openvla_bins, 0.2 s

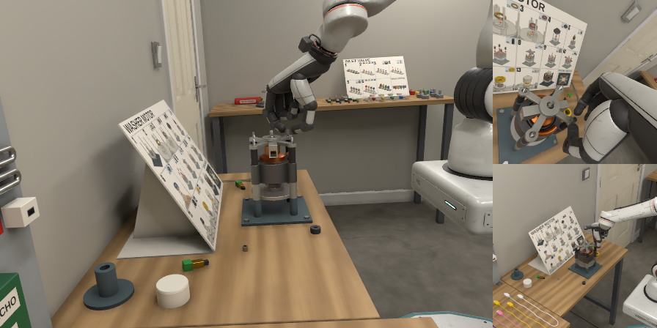R 105 -73 931, 5 96 27, -70 -16 70, 8, tips 24 45 155, 25 88 156, 9 62 102, -14 58 90, -31 57 81. Base. Camera 1165, -6 -96 -27

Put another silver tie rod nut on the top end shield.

128 128 128 128 128 128 16 128 128 128 128 128 128 128 128 130 128 127 130 128 128 130 128 128 128
